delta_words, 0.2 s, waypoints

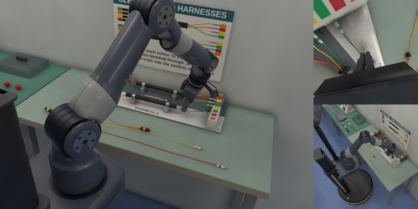R 147 644 956, -22 97 11, -44 0 -90, 5. Base. Camera 691, 3 55 83, 100 -6 0

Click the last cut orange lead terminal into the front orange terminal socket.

R right 20 up 20 near 10 tipaway 0 close 5 B500500501
